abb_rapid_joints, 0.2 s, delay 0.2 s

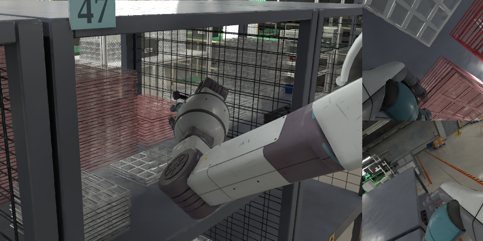R joints 40 144 31 141 -79 100 10, 441 -339 1434, 80 -29 -52, -40 -91 -9, 119, tips 21 -14 152, 30 130 154, 6 130 155. L joints 80 1 -61 78 16 -63 -139, 906 -246 947, 91 -41 -3, 3 0 100, 13, tips 24 -39 153, 32 -72 155, 5 -73 154. Torso joints 447. Camera -20 819 1363, 61 -73 -30, -76 -65 2
T_ROB_R: MoveAbsJ [39.9,143.7,31.3,141.1,-79.0,100.3,10.1], vmax, fine, tool0;
T_ROB_R: g_MoveTo 119.0;
T_ROB_R: Set_thumb [21.3,-13.6,151.9];
T_ROB_R: Set_index [30.0,129.6,153.6];
T_ROB_R: Set_middle [5.7,130.2,154.5];
T_ROB_L: MoveAbsJ [80.3,1.4,-60.5,78.1,16.3,-63.3,-139.3], vmax, fine, tool0;
T_ROB_L: g_MoveTo 12.7;
T_ROB_L: Set_thumb [23.6,-39.4,153.3];
T_ROB_L: Set_index [32.2,-71.8,155.2];
T_ROB_L: Set_middle [5.4,-73.1,154.3];
Set_torso [447.2];

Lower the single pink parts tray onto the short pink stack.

T_ROB_L: MoveAbsJ [80.4,1.4,-60.6,78.1,16.3,-63.5,-139.4], vmax, fine, tool0;
T_ROB_L: g_MoveTo 15.9;
T_ROB_L: Set_thumb [25.1,-38.1,153.4];
T_ROB_L: Set_index [36.1,-73.4,155.6];
T_ROB_L: Set_middle [5.6,-74.8,154.4];
